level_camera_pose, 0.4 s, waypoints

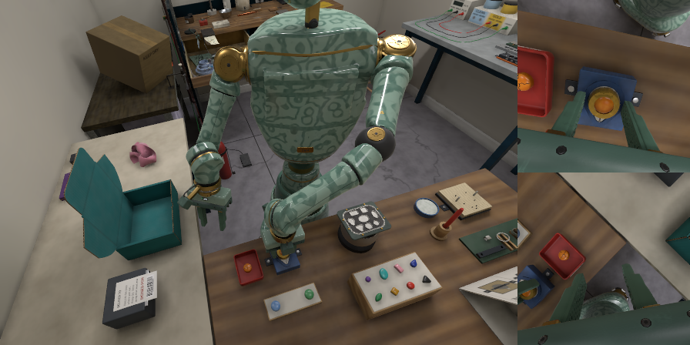R -185 615 365, -7 95 -30, -96 2 29, 49. L 14 723 322, -1 100 1, 97 0 24, 49. Base. Camera 769, -6 74 67, 100 8 0
R454654341493595470404502529049 L504681331499600501597500524049 B500500500

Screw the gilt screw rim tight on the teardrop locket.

L503681330499600502545499589049
